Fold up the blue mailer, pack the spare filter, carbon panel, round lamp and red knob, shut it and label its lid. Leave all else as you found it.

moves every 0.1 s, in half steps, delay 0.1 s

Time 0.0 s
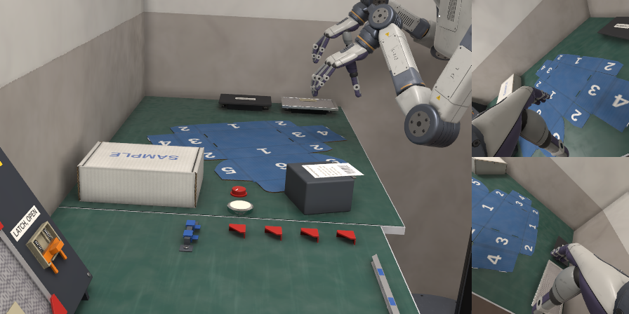C519 R582579721500600500400500503096t515488623i521606624m504606625r487607622l472604602e678564746 L573587645500600500600500497096t515512623i521394624m504394625r487393622l472396602e619591584

hold
Lt507496501i500497499m500499500
Lt537474501i501491496m500491499r500496499
Lt558443487i503475486m500478495r499487495l497496497
Lt551417467i505469479m500461482r496472485l494491493
Lt512410453i505470475m500464479r495469480l490484486
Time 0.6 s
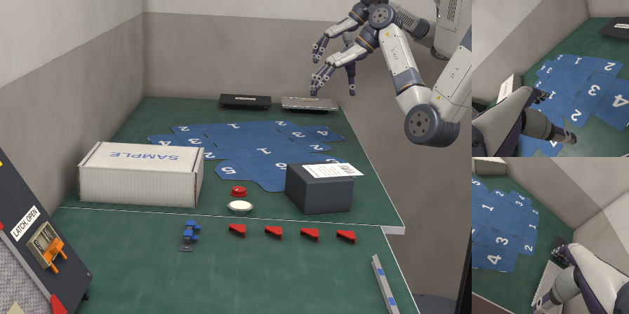C519 R582579721500600500400500503096t515488623i521606624m504606625r487607622l472604602e678564746 L573587645500600500600500497084t563477620i523379617m504378623r487385619l471395602e619591584

Lt487436463m501480487l491484485
Li501496496m501493493r499491492l494492492
Lt487490496i501499498m500501501l497497497
Lt492501505i501508507m500529517r501513510l499501501
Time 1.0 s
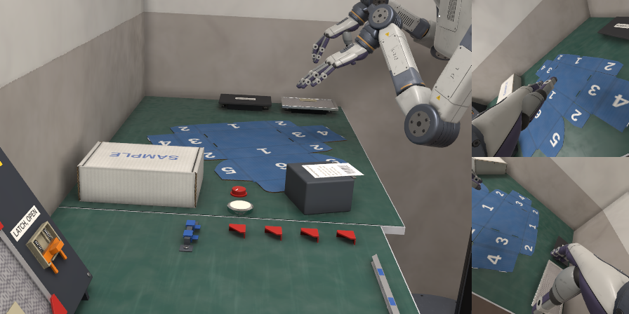C519 R582579721500600500400500503096t515488623i521606624m504606625r487607622l472604602e678564746 L573587645500600500600500497030t562400576i526359601m505350606r483358601l462382591e619591584

Lt491510513i502519515m500585512r503556521l502525513
Lt484517516i502523516m501605470r506597494l512567505
Lt477519513i502516510m501577442r506589454l516578472
Lt483513506i501508503m501528447r504549439l511553452
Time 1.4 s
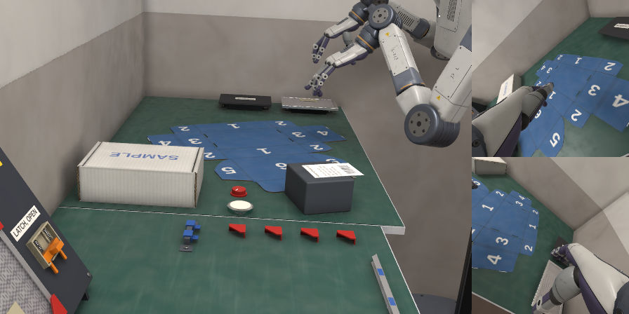C519 R582579721500600500400500503096t515488623i521606624m504606625r487607622l472604602e678564746 L573587645500600500600500497000t547411591i528383619m505450603r488437614l471429605e619591584

Lt490508504i501502500
Lt497502499i500501500m500500494l503500482
Lt499502500i500499499m500500498r500499496l501499494
Rt507504501i500503499m500501500
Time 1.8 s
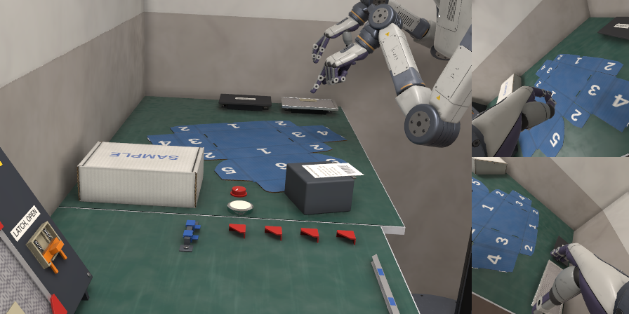C519 R582579721500600500400500503096t515488623i521606624m504606625r487607622l472604602e678564746 L573587645500600500600500497000t533421595i528393624m506460565r490463560l478463557e619591584

Rt537527501i501509496m500509499r500504499
Rt558557487i503525486m500522495r499513495l497504497 Lr500500499
Rt551582467i505531479m500539482r497528485l494509493
Rt512589453i505530475m500536479r495531480l490516486
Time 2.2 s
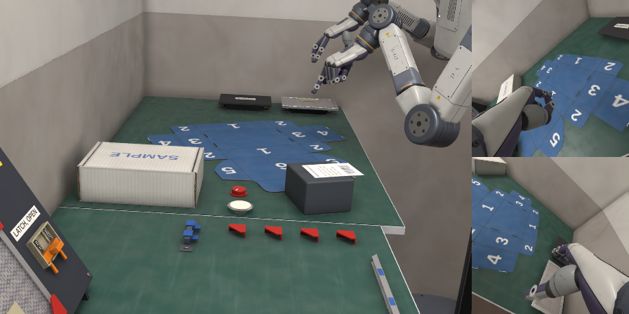C519 R582579721500600500400500503083t563523620i523621617m504622623r487615619l471605602e678564746 L573587645500600500600500497000t533422595i528393624m506460564r490462559l478463555e619591584

Rt487564462l491516485
Ri501504496m501508493r498509492l494508492
Rt487510496i501501498m501499501r500503497l497503497
Rt494498506i501492507m500468519r501489509l499499501
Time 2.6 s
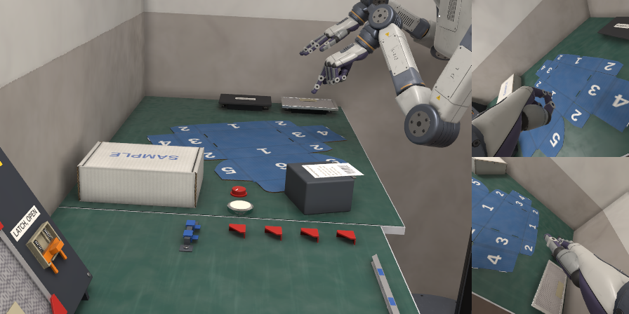C519 R582579721500600500400500503031t562600576i526641601m504652604r483642601l462618591e678564746 L573587645500600500600500497000t533422595i528393624m506460564r490462559l478463555e619591584

Rt491489513i502481515m500414514r503445521l502475513
Rt484483516i502477516m501394471r506403496l511433505
Rt478482512i502484510m501424442r506411454l516422472
Rt482487508i501492503m501471447r503449441l512446453
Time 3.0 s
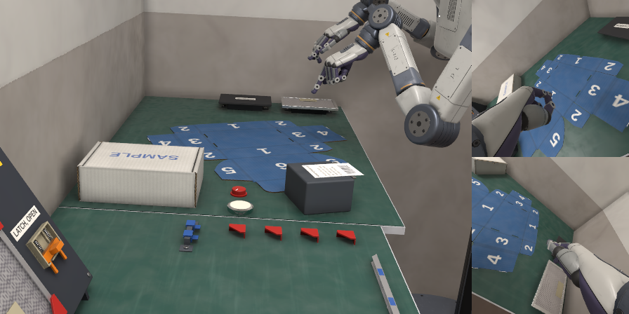C519 R582579721500600500400500503000t543586593i528614621m505542589r489548601l471553597e678564746 L573587645500600500600500497000t533422595i528393624m506460564r490462559l478463555e619591584

Rt490496499i501498500l507483459
Rt497498500i500499500m500500493r501500488l503500484
Rt499498501i500501499r500501494l501501494
R476512499500494502500t499499500i500502499r500501496l501501497 L501510494500506502500e497502476
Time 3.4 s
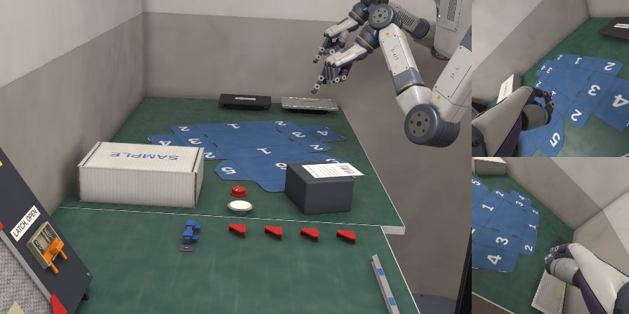C519 R582579721500600500400500503000t533580594i528608623m505540565r490537562l478536557e678564746 L573587645500600500600500497000t533422595i528393624m506460564r490462559l478463555e619591584

R439530498499486504500t499498500r500500498 L506524481500516504500e503506443
R413544495499480506500r500500499 L507536473503522506500e515510424
R404548494499478506500 L506540471503522508500e522510419
R406546494497478508500 L509540473503522508500
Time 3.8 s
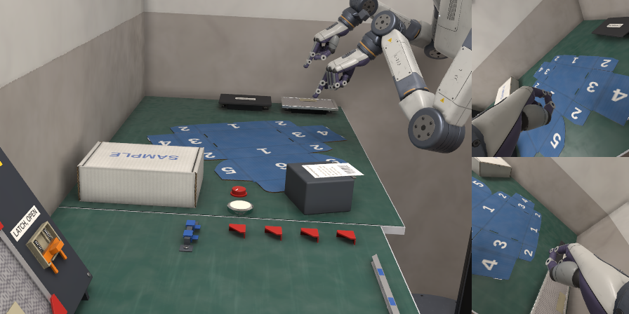C519 R569586720498600499400497492000t532578594i528607624m505540564r490537559l478537555e667563750 L574593641497600501599503486000t533422595i528393624m506460564r490462559l478463555e621593570

R407546496497478508500 L511538472503524508500
R406548494497478508500e427520493 L511538472503524508500
R404546494499478508500e426524485 L509538473503524506500
R403548494497478508500 L508540471503524506500
